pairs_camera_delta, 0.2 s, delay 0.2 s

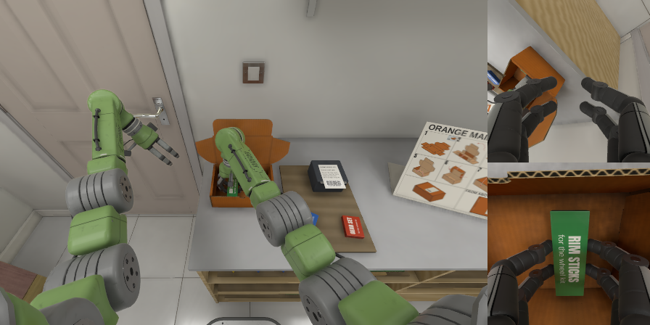R -43 98 843, 0 67 74, -100 0 0, 37, tips 18 -25 146, 18 28 146, -18 27 146, -18 -26 146. L -274 -20 768, 50 58 65, -61 -29 74, 30, tips 19 23 146, 18 -23 147, -18 -24 147, -18 23 147. Base. Head 0 48. Camera 1571, 0 -67 -75

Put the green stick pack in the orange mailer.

R: position x=+0 y=+7 z=+8 rotation rx=+0.3 ry=-0.1 rz=+0.1 grip=-15 thumb thumb_x=+0 thumb_y=+10 thumb_z=-3 index index_x=+0 index_y=-15 index_z=-4 middle middle_x=+0 middle_y=-15 middle_z=-4 ring ring_x=+0 ring_y=+13 ring_z=-3 | L: position x=+0 y=+0 z=+0 grip=+1 thumb thumb_x=+0 thumb_y=+0 thumb_z=+0 index index_x=+0 index_y=+0 index_z=+0 middle middle_x=+0 middle_y=+0 middle_z=+0 ring ring_x=+0 ring_y=+0 ring_z=+0 | base forward=+0 left=+0 turn_left=+0.0
